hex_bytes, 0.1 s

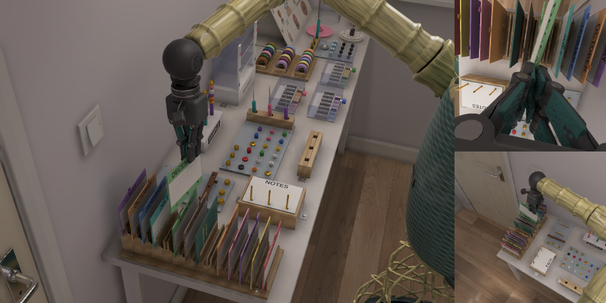R -75 805 975, 5 99 -14, -89 11 44, 2. Base. Camera 1091, 1 64 77, 100 -1 0

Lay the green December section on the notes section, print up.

77F7AE81F8848838A2FFF800800800
